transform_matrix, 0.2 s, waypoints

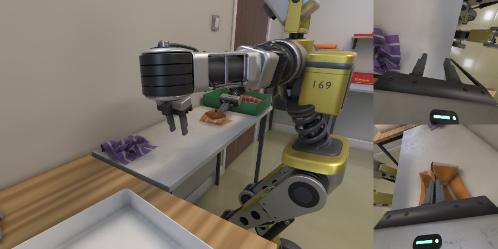R 410 -233 46, 5 88 -47, 100 -6 0, 3. L 306 250 123, -1 -24 -97, -100 1 1, 42. Base. Camera -150 805 413, 57 -75 -35, -79 -61 1
right matrix: 0.027 0.998 0.053 0.410 0.470 -0.059 0.880 -0.233 0.882 0.001 -0.471 0.046; gripper: 0.003
left matrix: -0.004 -1.000 -0.008 0.306 -0.971 0.006 -0.241 0.250 0.241 0.007 -0.971 0.123; gripper: 0.042
base: 0.000 0.000 0.000

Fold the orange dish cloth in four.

right matrix: 0.025 0.999 0.048 0.410 0.472 -0.054 0.880 -0.233 0.882 0.001 -0.472 0.046; gripper: 0.000
